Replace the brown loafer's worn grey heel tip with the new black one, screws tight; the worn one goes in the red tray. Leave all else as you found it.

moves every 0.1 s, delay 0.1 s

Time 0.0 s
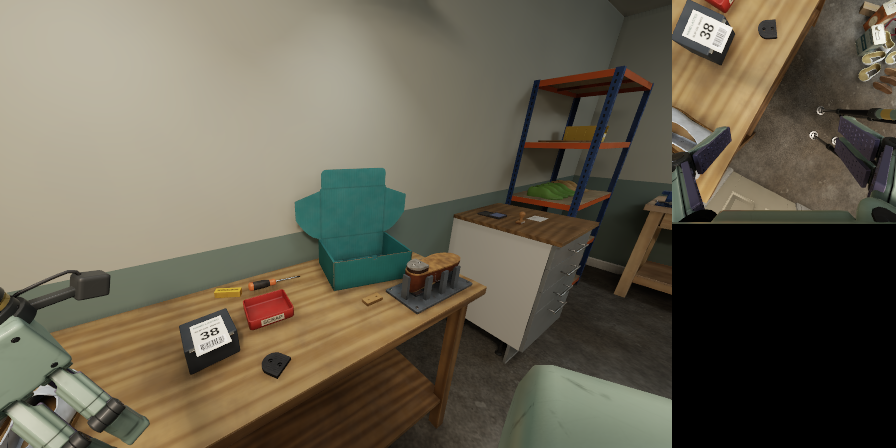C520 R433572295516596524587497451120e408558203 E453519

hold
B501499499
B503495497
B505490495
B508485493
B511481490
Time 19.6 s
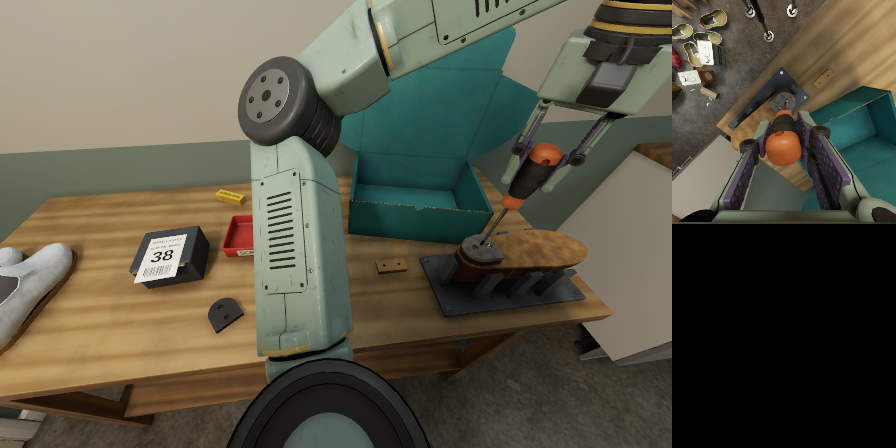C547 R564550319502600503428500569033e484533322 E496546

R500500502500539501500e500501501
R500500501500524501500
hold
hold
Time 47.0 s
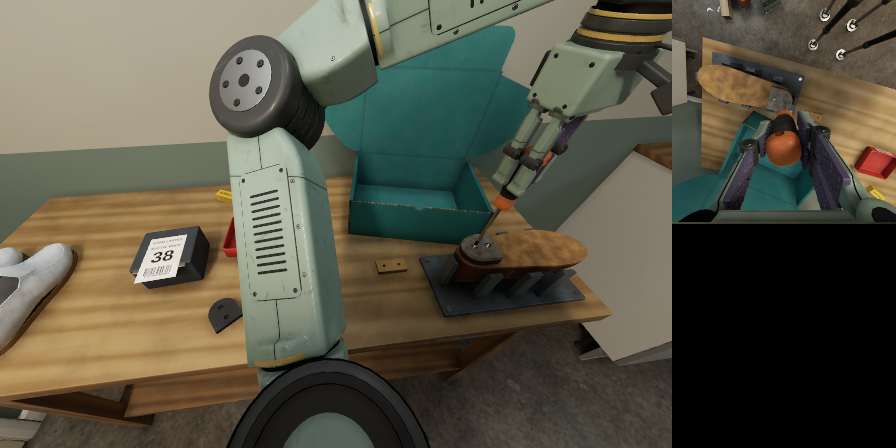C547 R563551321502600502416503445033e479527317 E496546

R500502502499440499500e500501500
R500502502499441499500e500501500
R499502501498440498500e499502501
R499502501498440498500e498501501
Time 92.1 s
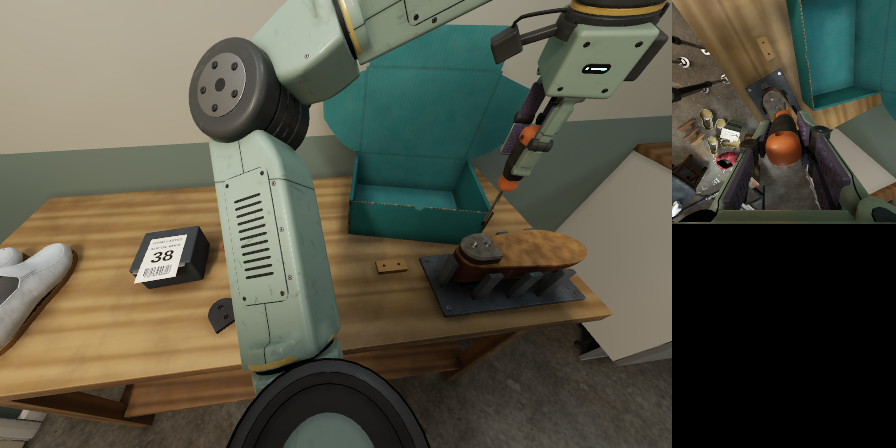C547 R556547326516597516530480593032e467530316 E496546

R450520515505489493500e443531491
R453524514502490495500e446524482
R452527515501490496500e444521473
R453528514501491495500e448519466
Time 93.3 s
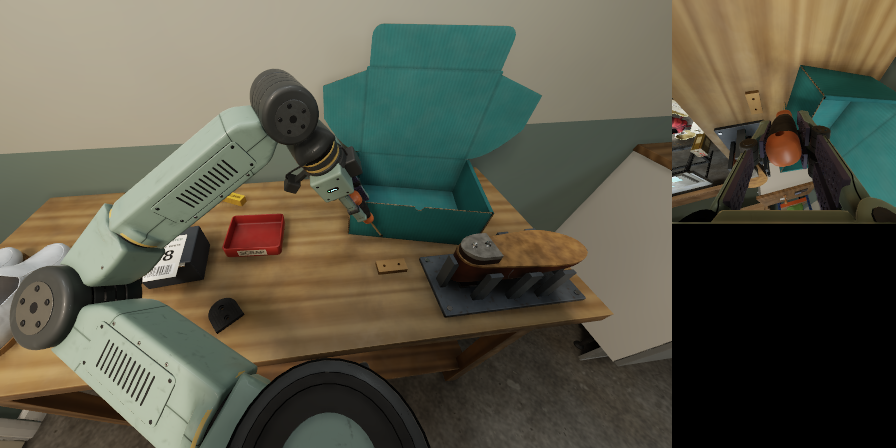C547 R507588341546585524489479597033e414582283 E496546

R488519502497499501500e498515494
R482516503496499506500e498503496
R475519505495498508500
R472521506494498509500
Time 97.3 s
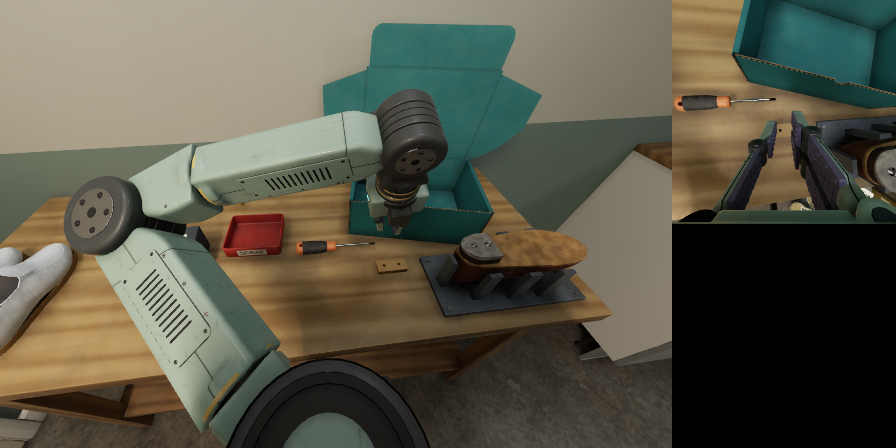C547 R528589333513593535599492487018e434559308 E496546

R544488486502548512500
R544490486500549513500
R543492486497549515500e546485525
R542494486493549516500e551480522
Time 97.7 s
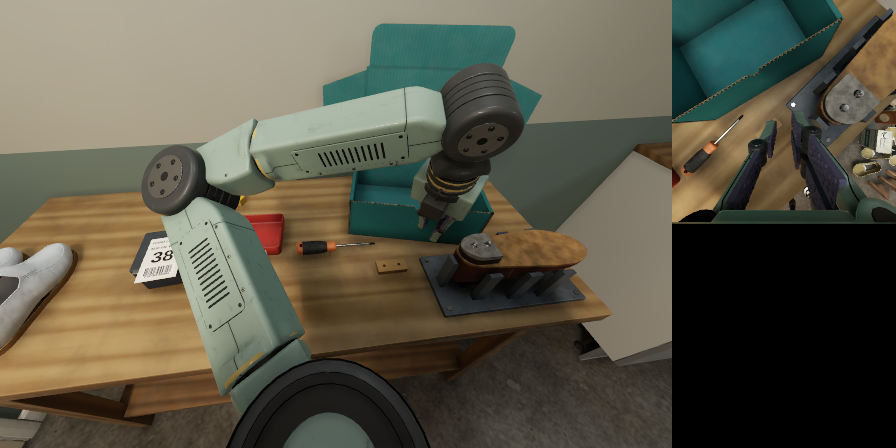C547 R547585327515596524566508425018e452554321 E496546

R539495487490545516500
R532500489488537514500
R523505492488528512500e544497513
R511504496493515507500e522495504
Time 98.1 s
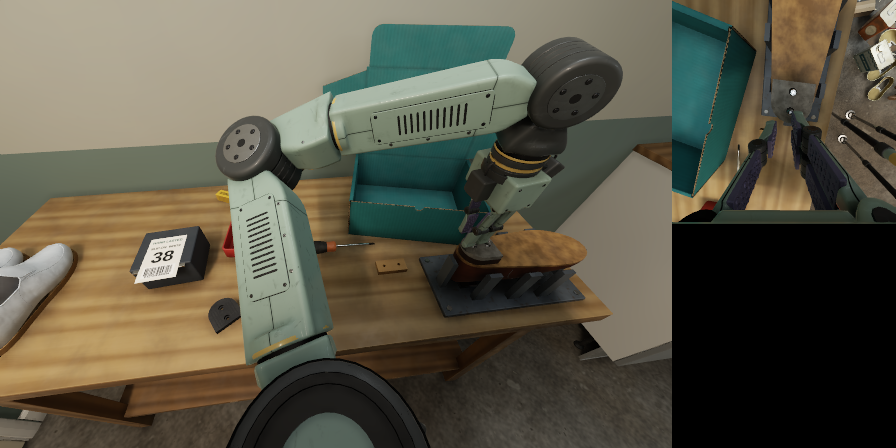C547 R560585323504600504518503402018e469551327 E496546

hold
R500500500
hold
hold
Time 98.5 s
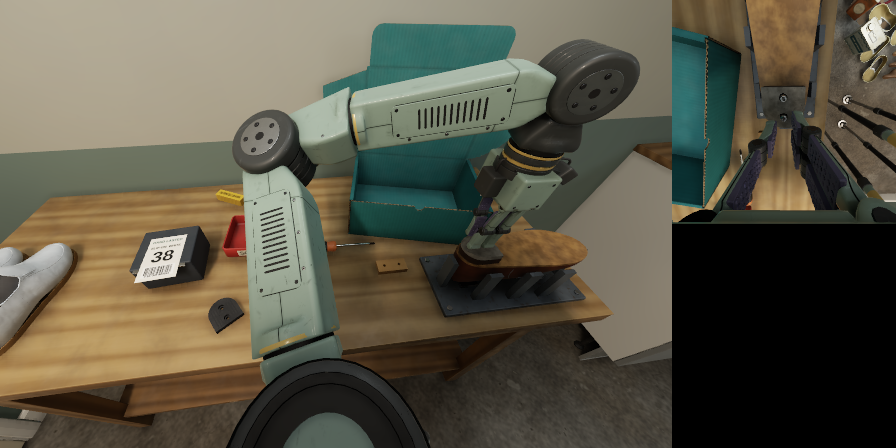C547 R562585322500600500510500401018e475549329 E496546

hold
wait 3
R500505500
R500509500
R499510500
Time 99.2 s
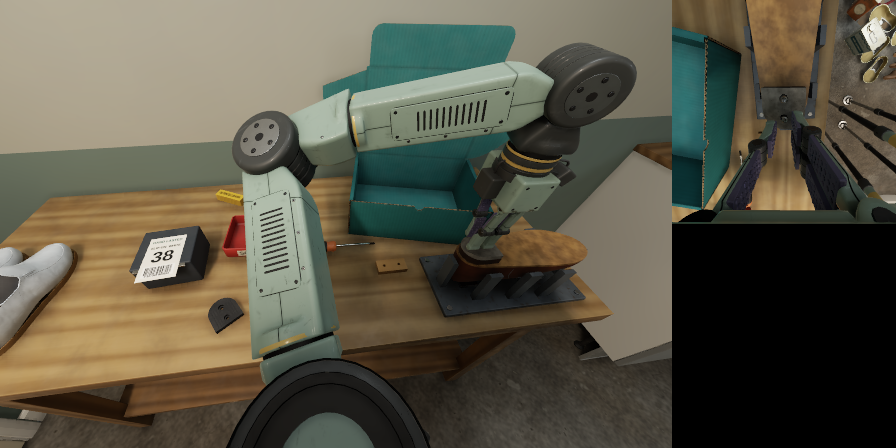C547 R562586322500600500510500401018e475550329 E496546

R499508500
R500505500
hold
hold
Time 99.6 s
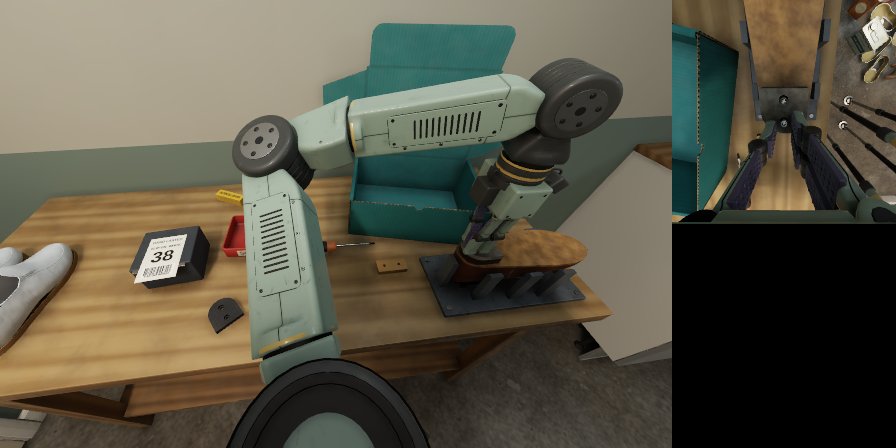C547 R561589322500600500510500401018e475551329 E496546

R500500500500500500488
hold
hold
hold
hold
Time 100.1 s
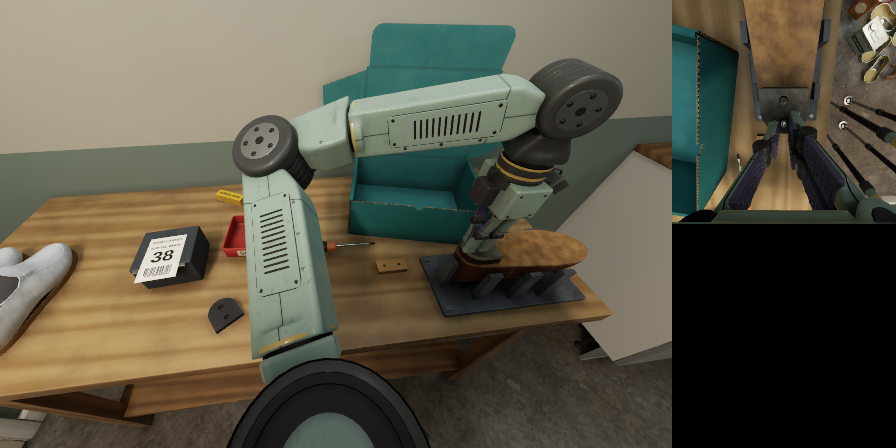C547 R561589322500600500510500401009e475551329 E496546

hold
R500500500500500500497
hold
hold
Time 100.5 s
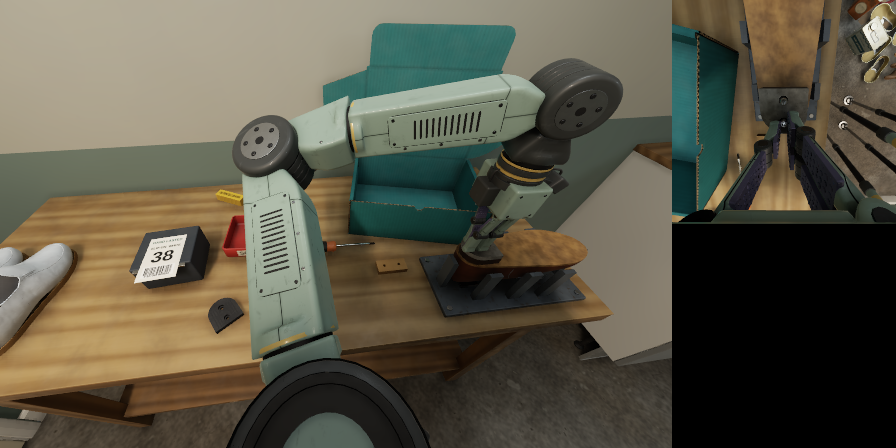C547 R561589322500600500510500401008e475551329 E496546

hold
hold
R500493500
R500486500
R500484500
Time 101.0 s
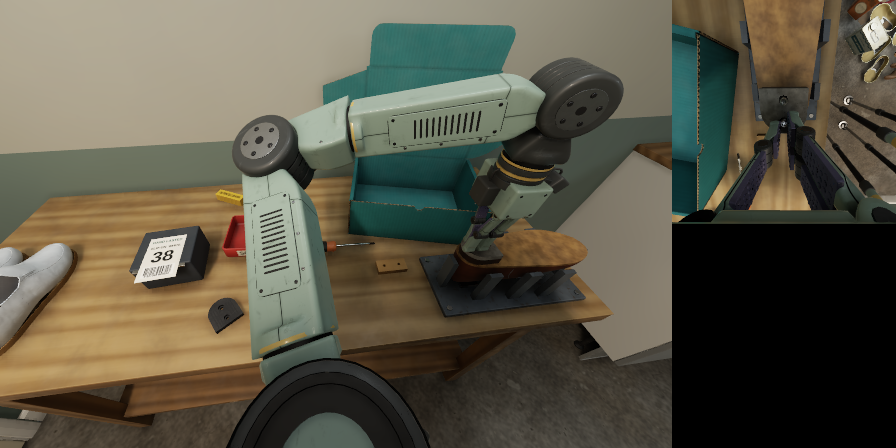C547 R561588322500600500510500401008e475551329 E496546

R500486501
R498491509501500500500
R493495518503500498500
R480499526508500495500
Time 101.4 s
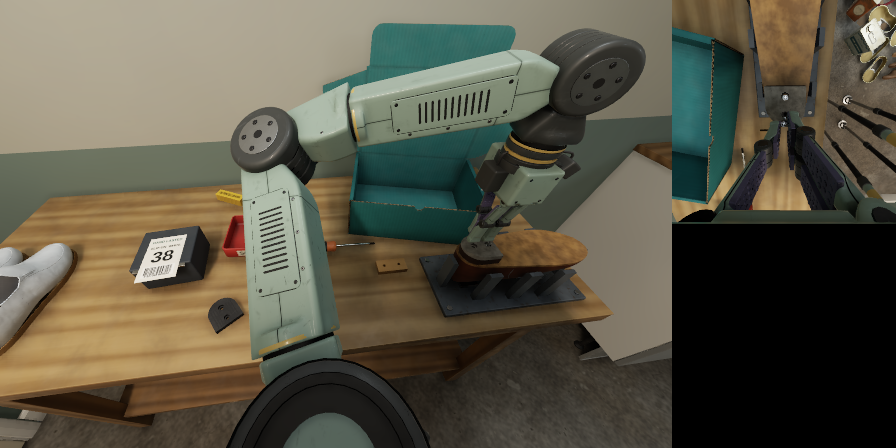C547 R561582324500600501510501401008e475548328 E496546

R467500528513500492500
R455501524515500492500e439508477
R449504517515500494500e434504467
R444506511514499497500
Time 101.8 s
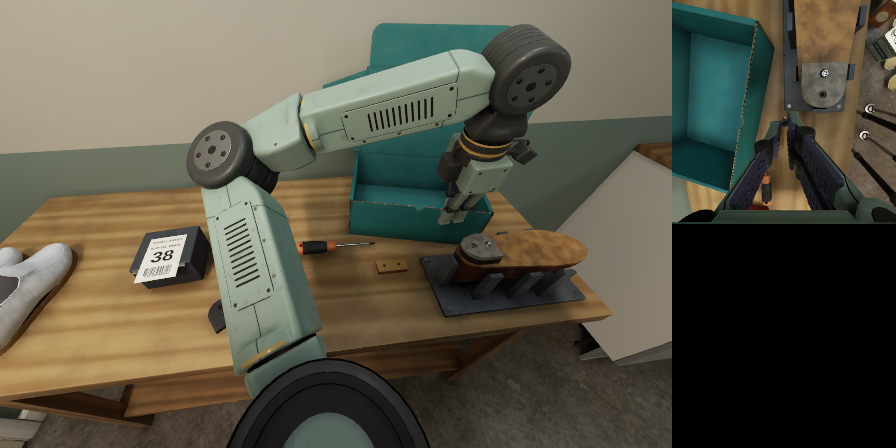C547 R549582334510598516511515402008e457552323 E496546

R444507506511499500500
R444507503508499503500e450510459
R444508500506499505500e454502452
R444508497504499506500
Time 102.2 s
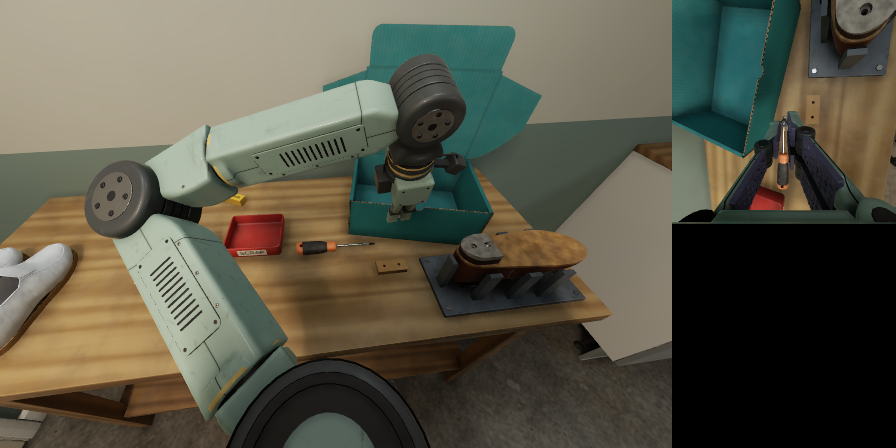C547 R525585337511594533512532406008e433556306 E496546

R444509495502499506500e465506451
R444510494500498507500e469501447
R444510492500498507500
R444510490499498507500e478507447
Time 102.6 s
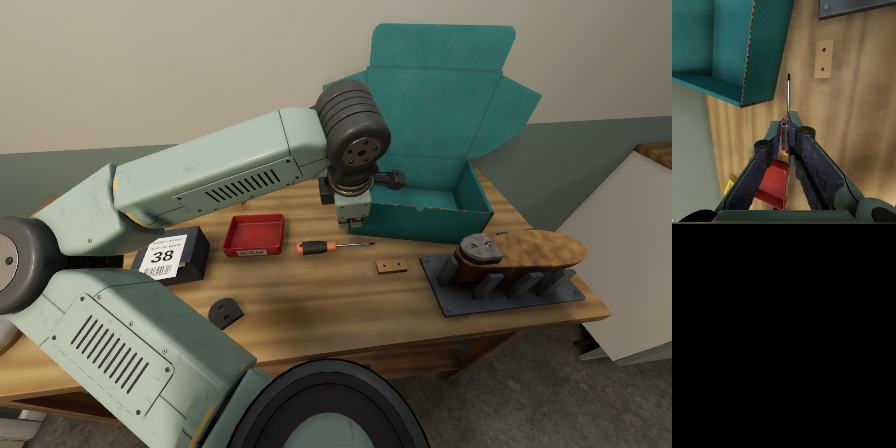C547 R497590335501593538511537408008e414560279 E496546

R445511489498498507500e483501444
R445511487496498507500e487504448
R446511486495499506500e491505449
R446512484493499505500e495500447
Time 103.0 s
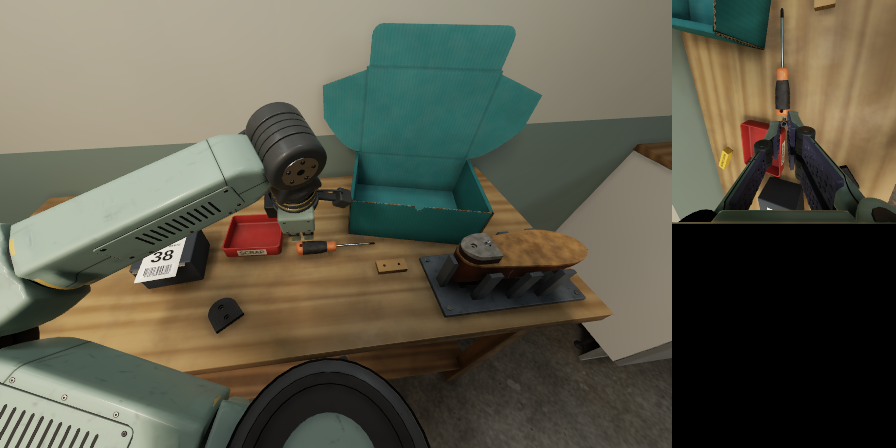C547 R477594331493593535510536407008e409561261 E496546

R448513481492499504500
R449514478490499502500e501503455
R450515477488499499500e504499457
R454514473487499497500e507493459
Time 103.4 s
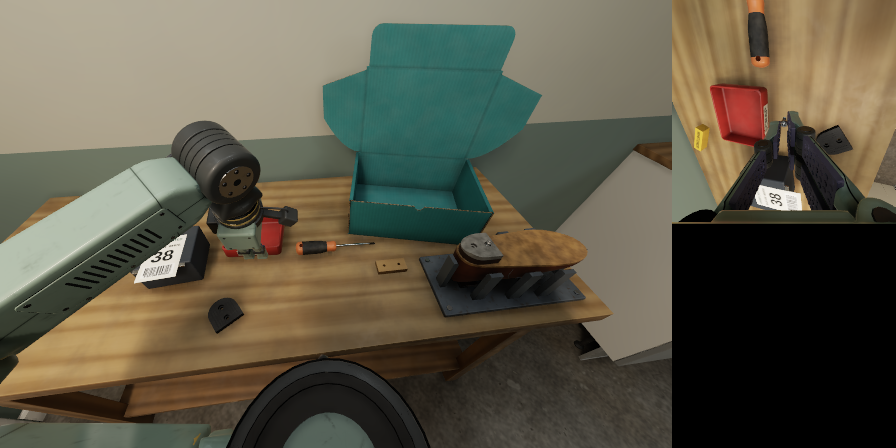C547 R454599323488596524509525404008e407564239 E496546

R458516470487499495500e508495462
R464516467488499494500e508499465
R473516467490500494500e511493467
R484512473494500496500e511492473
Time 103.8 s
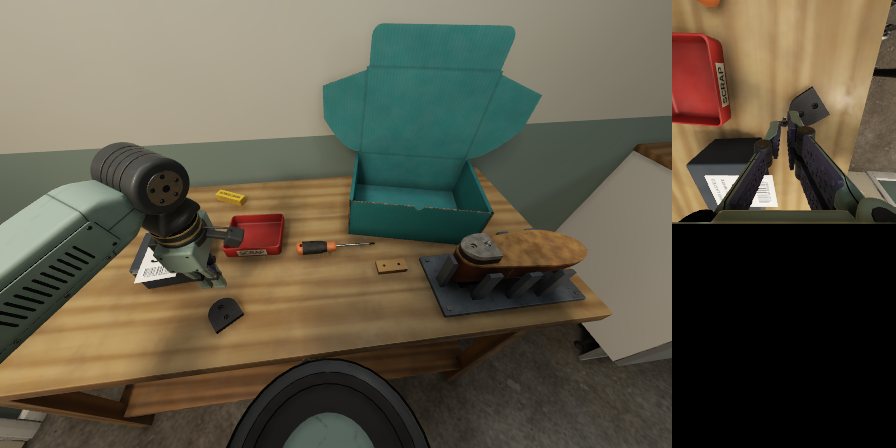C547 R435607308497600504511504401008e412562219 E496546

R492508481497500498500
R498504490
R500501497
hold
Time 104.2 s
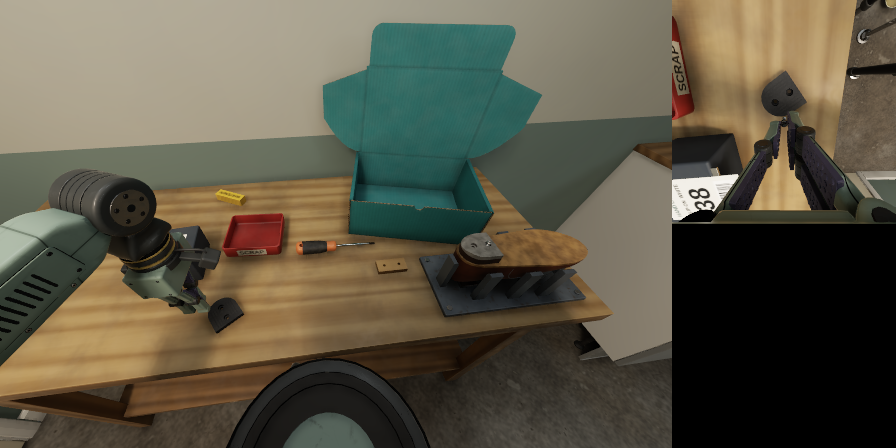C547 R431610301500600500511500401008e414562214 E496546

hold
hold
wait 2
R503506504
R506512509
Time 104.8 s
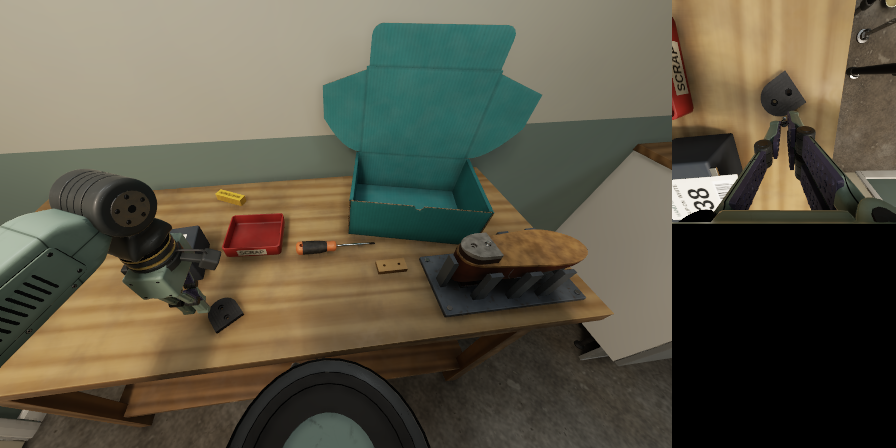C547 R432611302499600500511500401008e414562214 E496546

R508516511
R507515510
R504513506
R502510502
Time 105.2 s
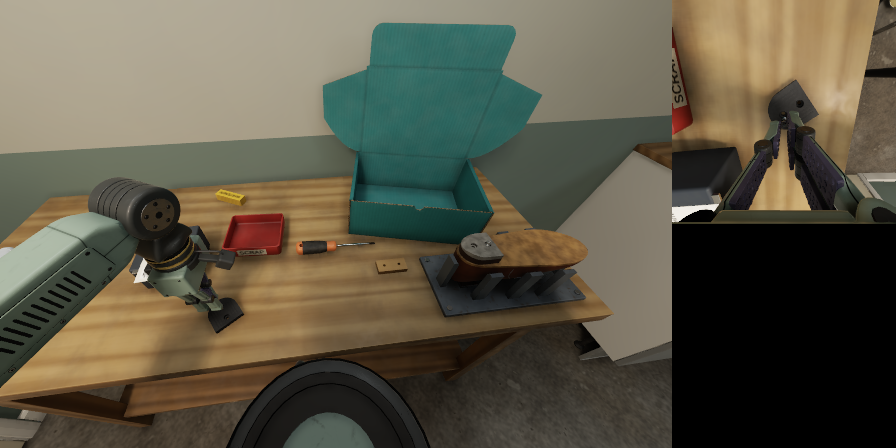C547 R434616306499600500511500401008e412563218 E496546

R500507500
R500505499
R500503500
hold
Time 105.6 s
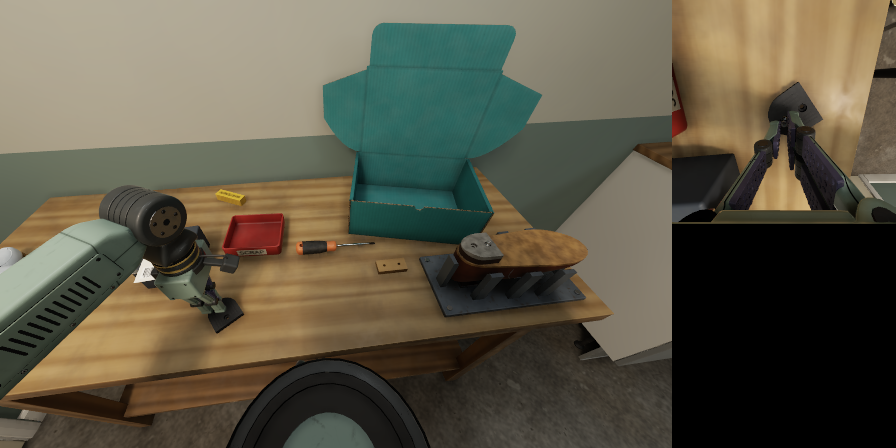C547 R435619306499600500511500401008e411565219 E496546

R500500500
hold
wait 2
R500500500500500500510
hold
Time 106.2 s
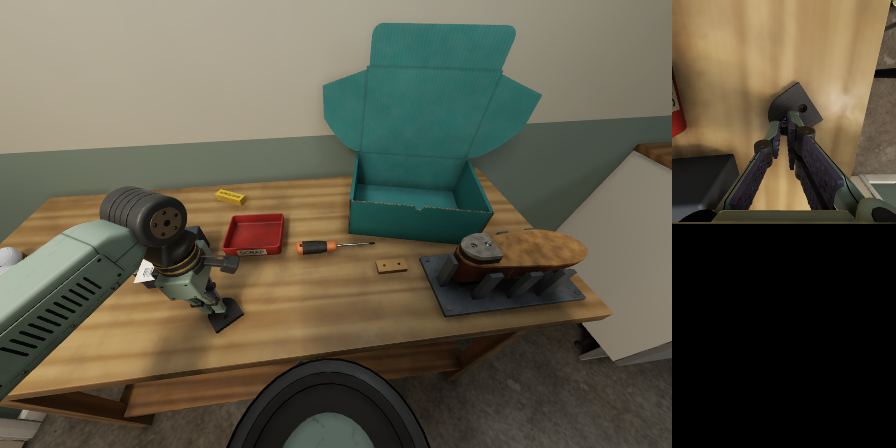C547 R435620306499600500511500401008e411565219 E496546

hold
hold
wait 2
R500497500
R500494500
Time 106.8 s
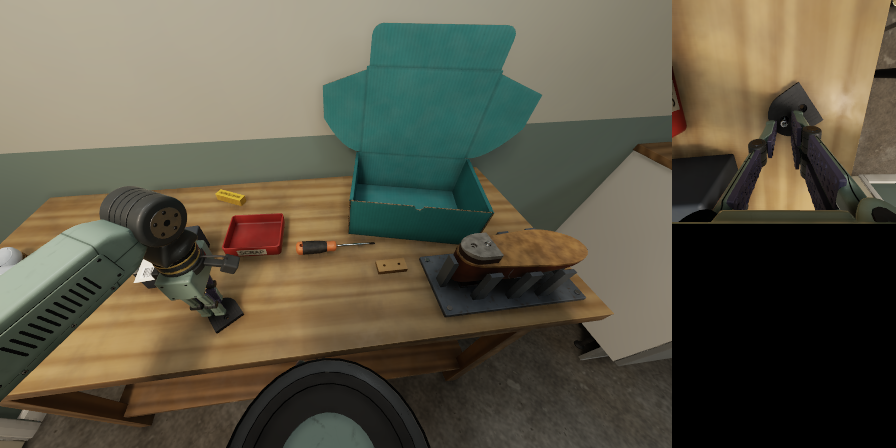C547 R435620306499600500511500401018e411565219 E496546

R500492500
R500491501
R503491509
R507489518502500501500
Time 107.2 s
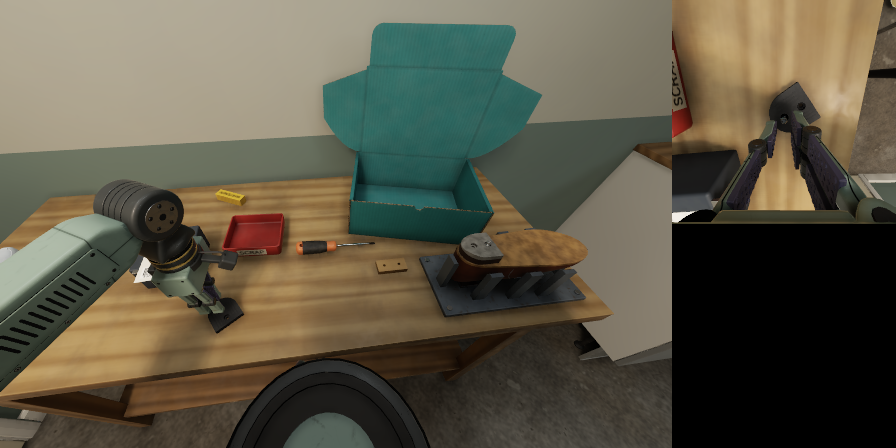C547 R435616306499600500511500401018e411563221 E496546

R517485527506500504500
R528481531509500506500
R539480532512500507500
R545481529514500505500
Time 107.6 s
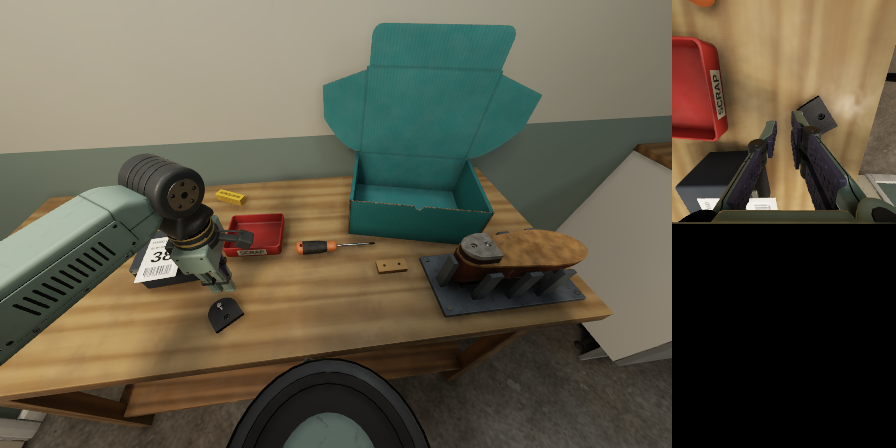C547 R444609318493599509511510401018e410556232 E496546

R549482526514500503500
R552483523513501501500
R552485519511501498500
R553485517509501496500e503493539
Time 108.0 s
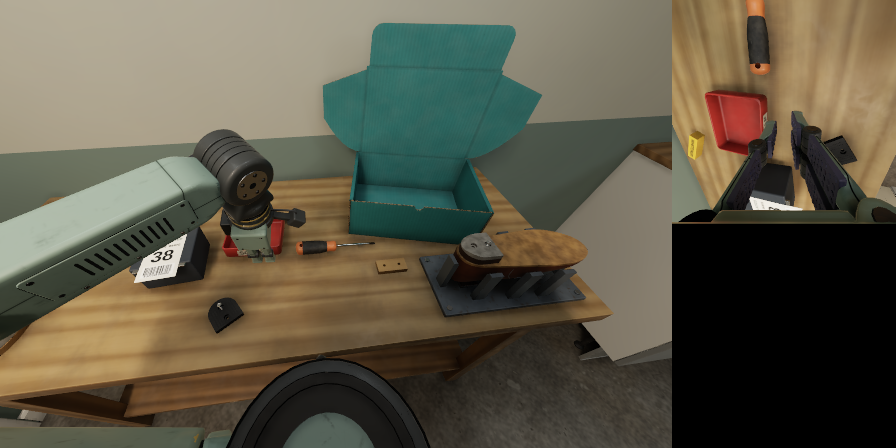C547 R462602328488596526510527404018e411550243 E496546

R555486515507501495500e503499548
R557487513505502493500e507499550
R557487511503502493500e510503555
R557487509502501493500e515499554
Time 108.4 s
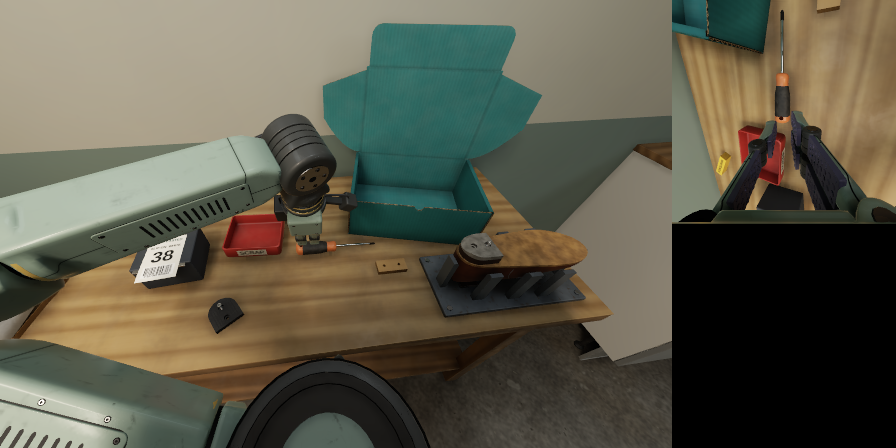C547 R485596334495593536510536407018e414547262 E496546

R557488509501501492500e520500555
R556489507500502493500e523501553
R556490505499502493500e528505554
R557491503498501494500e533504553
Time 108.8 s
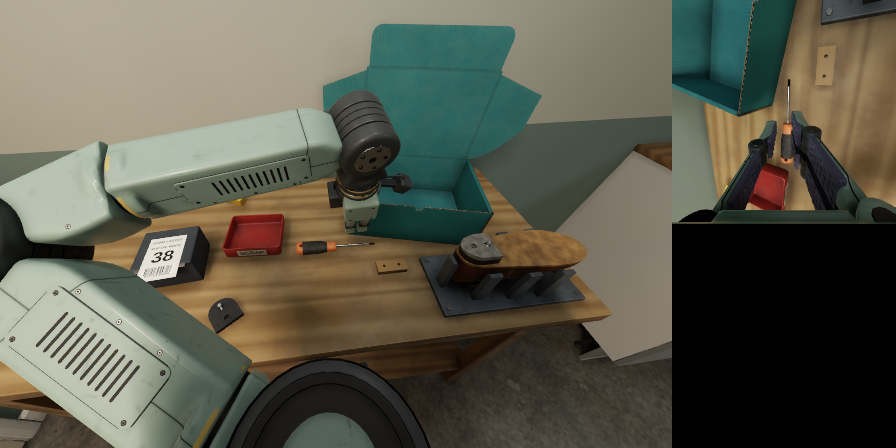C547 R513591338506593537512536408018e425547291 E496546

R558491501497501494500e539499549
R558491499495501496500e544502549
R558491496492501497500e550499545
R557493494490501499500e553491536
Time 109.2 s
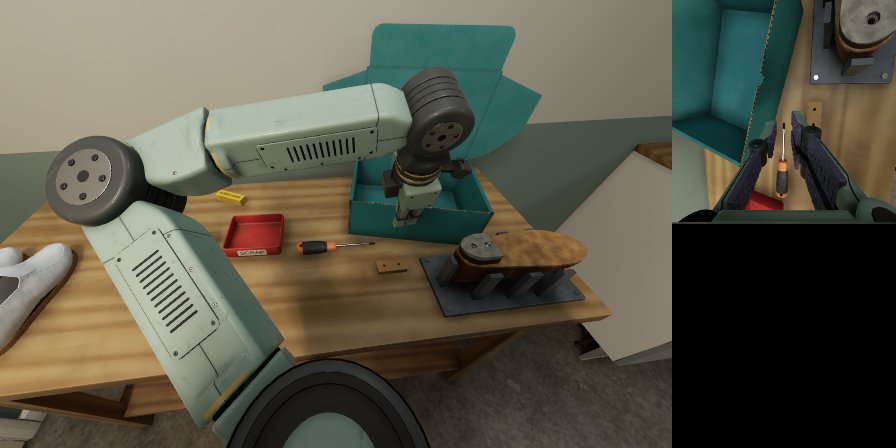C547 R534587338512594532514531406018e439547308 E496546

R556494489488501502500e561494535
R554495483486501505500e567501534
R548499476484501508500e565499526
R537501471486500509500e556494514
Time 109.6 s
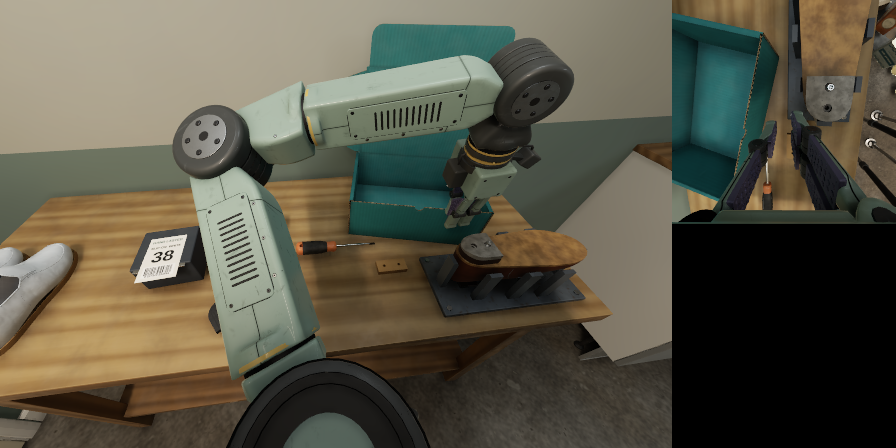C547 R558584334510598515512513402018e464545323 E496546

R521502473492500506500
R509503478496500503500
R502503489
R500502496
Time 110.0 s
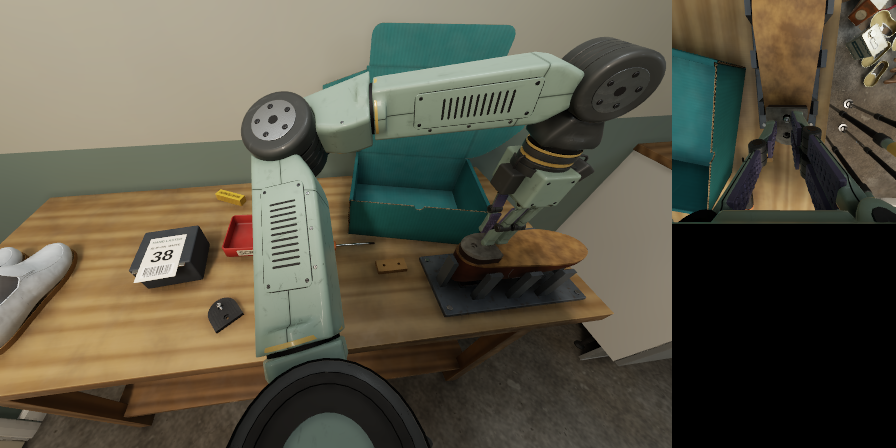C547 R569585322499600500511500401018e481543327 E496546

hold
hold
hold
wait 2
R499503502
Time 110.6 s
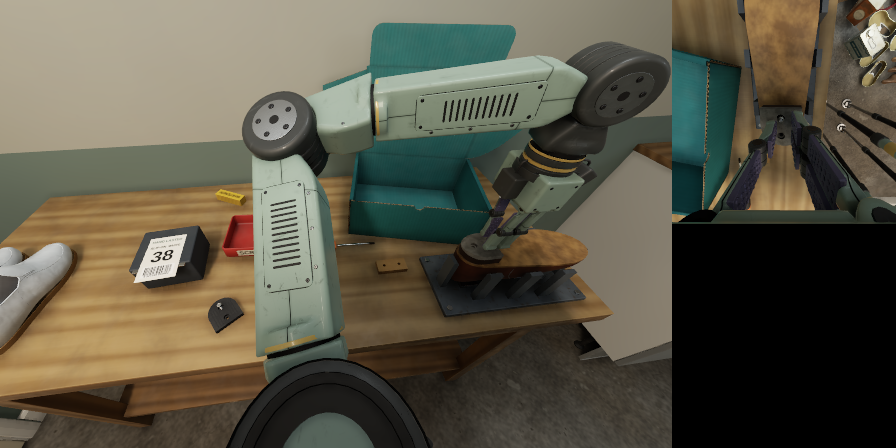C547 R569585322500600500511500401018e481543327 E496546

R499507503
R499509503
R500508501
hold
